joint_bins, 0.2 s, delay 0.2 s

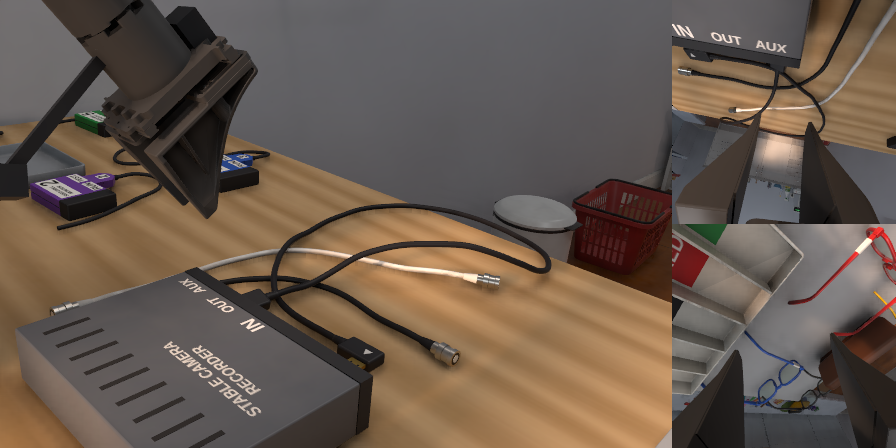R joints -10 -9 112 54 82 23, 347 -310 127, 39 7 -92, 47 84 26, 75. L joints 9 -41 139 45 90 8, 267 264 107, 60 -8 -79, 3 100 -8, 38. Camera 34 -193 304, 59 70 -39, 78 -62 6

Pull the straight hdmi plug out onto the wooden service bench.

128 128 128 128 128 128 255 128 127 128 129 128 128 129
